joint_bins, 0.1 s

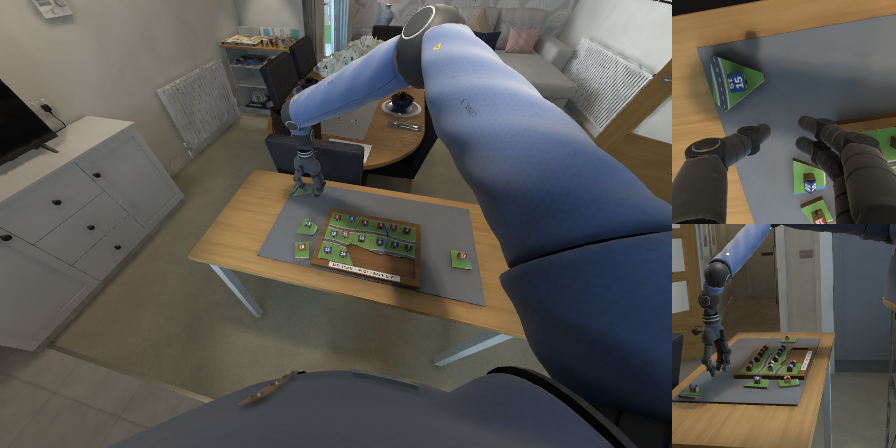R joints 102 -3 -132 69 -54 26 -77, 885 99 89, -2 -1 -100, -46 -89 2, 34, tips 0 -29 177, 15 28 178, -15 27 178. Torso joints 775. Base. Camera 135 -3 765, 63 -1 -77, -2 -100 0

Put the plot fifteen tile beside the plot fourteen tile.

121 121 128 107 121 133 91 56 128 128 128 128 128 128 128 128 128 129 128 128 128
